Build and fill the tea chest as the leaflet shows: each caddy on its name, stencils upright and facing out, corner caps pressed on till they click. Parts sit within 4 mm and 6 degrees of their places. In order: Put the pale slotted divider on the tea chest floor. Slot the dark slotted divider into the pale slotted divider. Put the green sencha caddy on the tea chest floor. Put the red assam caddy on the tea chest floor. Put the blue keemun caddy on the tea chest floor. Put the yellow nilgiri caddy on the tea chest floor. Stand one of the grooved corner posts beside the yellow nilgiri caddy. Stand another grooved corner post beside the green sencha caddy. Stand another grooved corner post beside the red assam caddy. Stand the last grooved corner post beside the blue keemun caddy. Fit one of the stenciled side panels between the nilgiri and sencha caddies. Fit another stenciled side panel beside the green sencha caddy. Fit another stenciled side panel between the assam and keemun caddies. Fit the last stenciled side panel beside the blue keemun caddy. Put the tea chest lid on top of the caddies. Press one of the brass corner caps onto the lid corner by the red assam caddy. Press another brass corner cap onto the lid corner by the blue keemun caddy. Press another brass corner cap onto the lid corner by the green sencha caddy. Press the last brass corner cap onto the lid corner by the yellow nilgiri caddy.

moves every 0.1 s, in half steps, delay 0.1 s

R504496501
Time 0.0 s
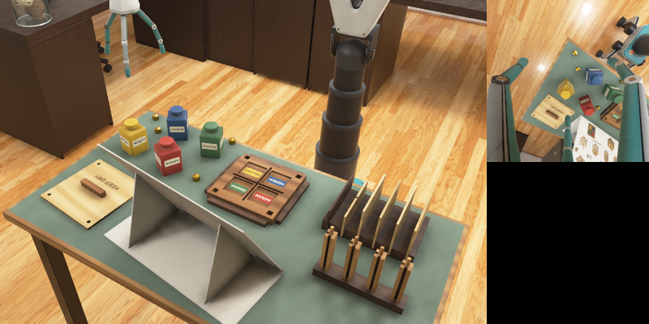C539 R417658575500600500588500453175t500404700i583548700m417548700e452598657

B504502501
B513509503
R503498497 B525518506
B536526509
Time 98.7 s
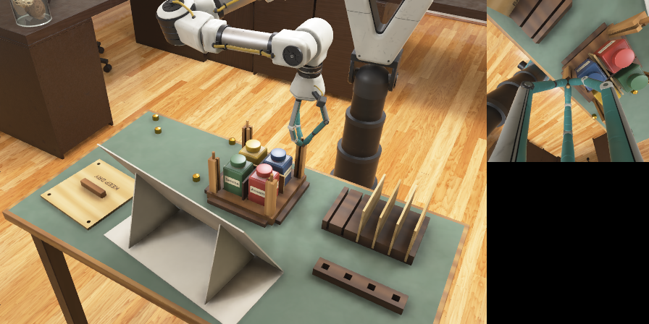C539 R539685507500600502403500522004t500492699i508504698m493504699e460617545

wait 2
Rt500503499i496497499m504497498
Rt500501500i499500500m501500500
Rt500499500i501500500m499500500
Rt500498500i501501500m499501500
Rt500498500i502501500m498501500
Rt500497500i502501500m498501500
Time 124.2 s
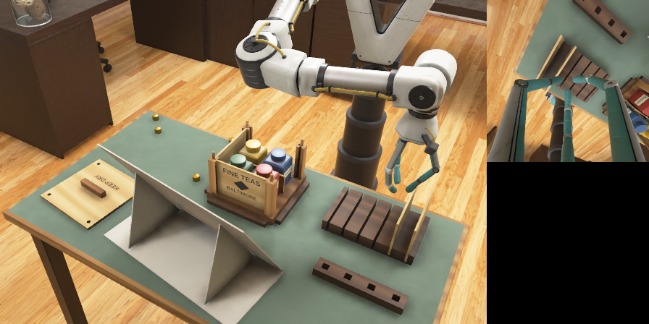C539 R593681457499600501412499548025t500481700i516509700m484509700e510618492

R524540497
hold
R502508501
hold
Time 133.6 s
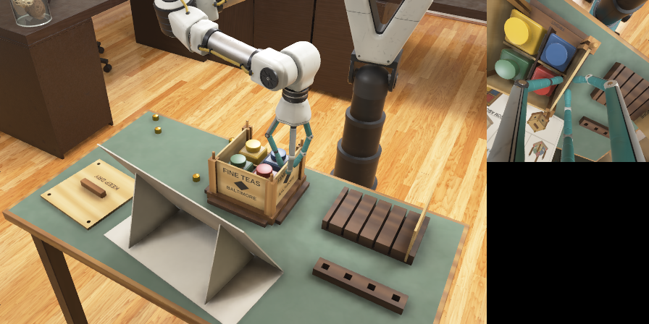C539 R528689488499600500586501449024t500481700i516509700m484509700e459610541

R570448468500444500500
R596460455500416500500e547480401
R611474449502394501500
R610484451500382500500
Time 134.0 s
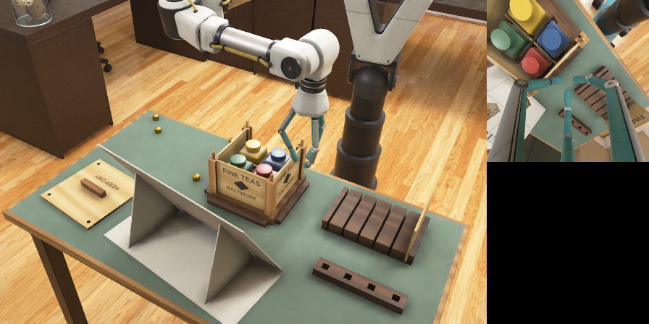C539 R539681482499600500598501480025t500481699i516509699m484509700e464607531

R603490455500378500500
R596494457500376500500
R591494458500376500500
R591496460500376500500
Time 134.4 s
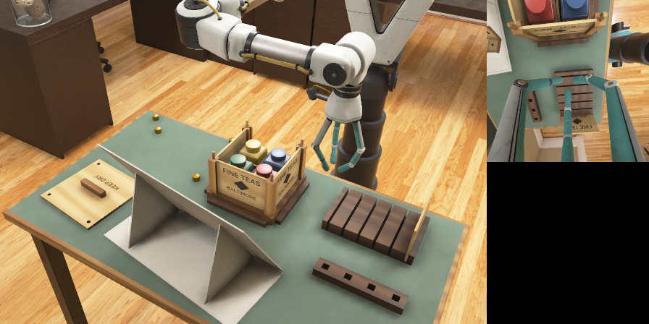C539 R556679474499600500587501549025t500481699i516509699m484509700e476605513

R588496461501376498500
R588496461501374498500
R588496461501374498500
R591496460498374499500
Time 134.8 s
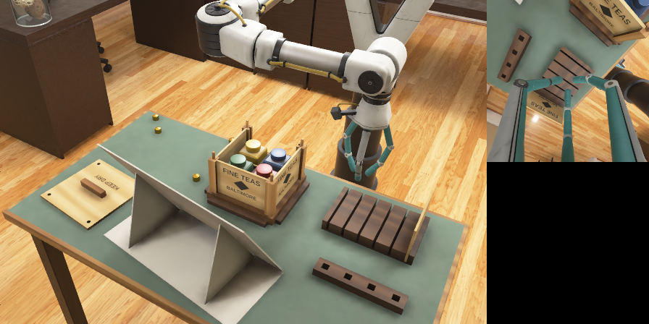C539 R571679467500600500533500594025t500481699i516509699m484509700e488604501

R593498458498376499500
R596498455498376499500
R604502451500376500500
R610508451500380500500
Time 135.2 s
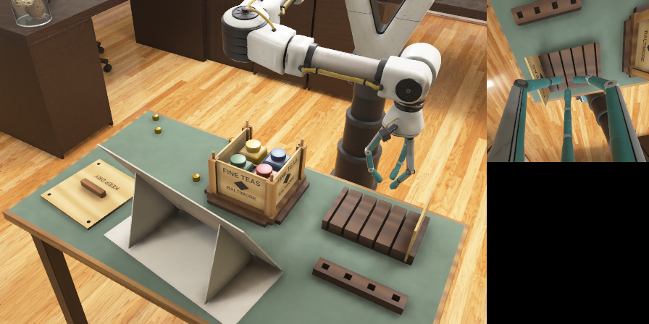C539 R586679460500600500463500593025t500481699i516509699m484509700e502602492

R605522453500396500500
R593534460498418499500
R562542472498450499500
R535542485499474498500
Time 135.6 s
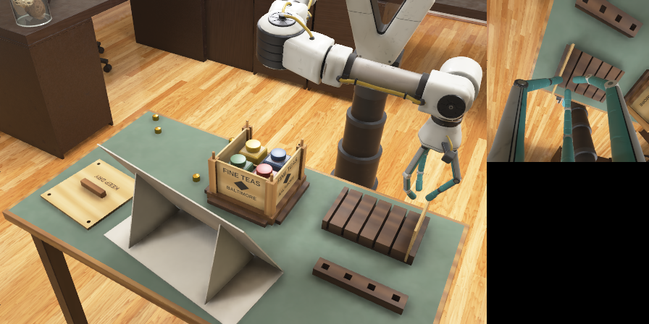C539 R603683452499600501418499557025t500481699i516509699m484509700e519603484

R514530496
hold
hold
hold
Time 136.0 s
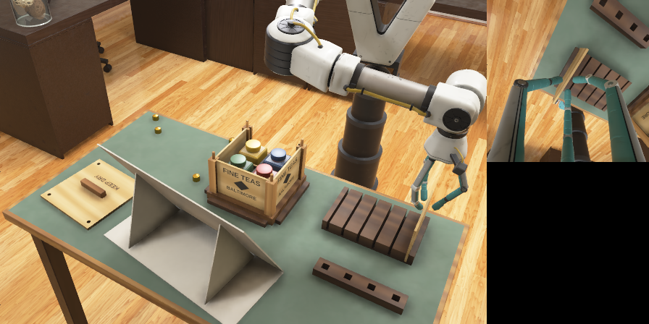C539 R606688451500600501414500551025t500481699i516509699m484509700e524606484

hold
R500520500
R498542499t500502500i498499500m503499500
R498552501t500504500i496498500m505497500
R499546502t500504500i496498500
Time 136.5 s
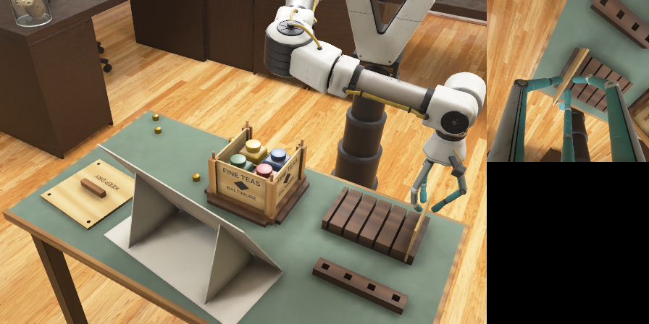C539 R605691451500600500414500551024t500481699i516509699m484509700e524607484

R502530501t500504500i496498500m505497500
Rt500504500i496498500m505497500
Rt500504500i496498500m505497500
Rt500504500i496498500m505497500
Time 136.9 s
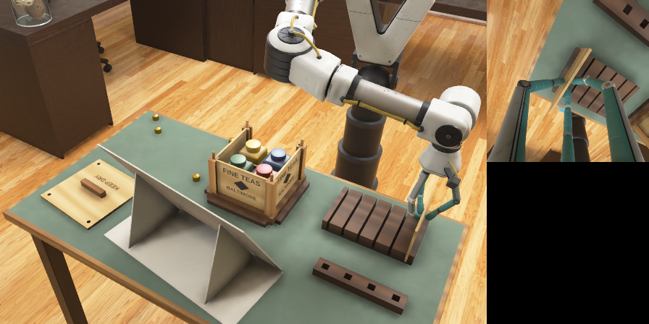C539 R605697451500600501414500552011t500487699i510506699m491505700e524610485

Rt500499500i496498500m501499499
Rt500499500i496497500m500500499
Ri496497500
Rt500501500i500499500m501499500
